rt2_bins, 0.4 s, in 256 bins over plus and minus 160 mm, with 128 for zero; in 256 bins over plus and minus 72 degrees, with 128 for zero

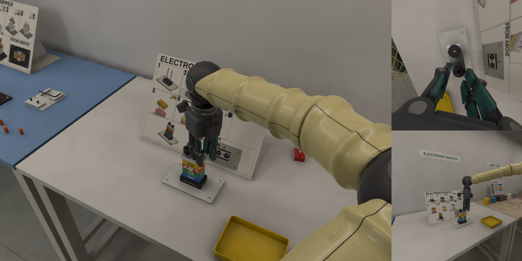R 732 -35 145, 0 0 -100, 91 -41 0, 30. Base. Camera 200 -351 744, 65 41 -64, 54 -84 1

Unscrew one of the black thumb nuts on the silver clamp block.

0 124 131 128 128 128 88 255 128 128 128
